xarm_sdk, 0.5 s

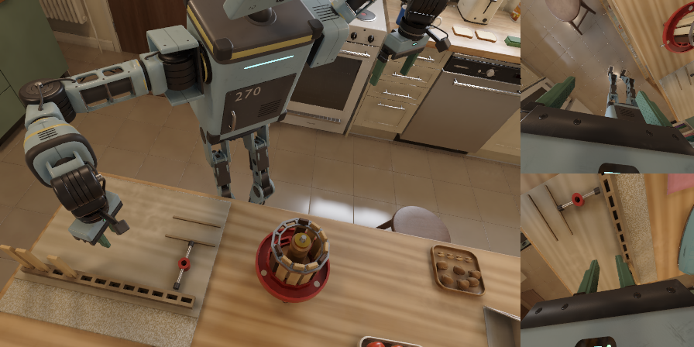R 349 -569 256, 0 0 -100, 68 -74 0, 30. L 352 251 495, 0 0 -100, 0 -100 0, 110. Base. Camera 799 -477 986, -49 36 -79, 50 86 9
right.set_servo_cartesian([349.5, -568.6, 255.9, -179.9, -0.3, 42.6])
right.set_gripper_position(232)
left.set_servo_cartesian([351.6, 250.7, 494.9, 179.9, 0.0, 0.1])
left.set_gripper_position(850)
base.move(0.0, 0.0, 0.0)

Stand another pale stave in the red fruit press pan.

right.set_servo_cartesian([300.3, -691.1, 210.5, -179.9, 0.2, 48.6])
right.set_gripper_position(236)
left.set_servo_cartesian([351.8, 250.7, 494.8, 180.0, 0.0, 0.1])
base.move(0.0, -0.1, 0.0)
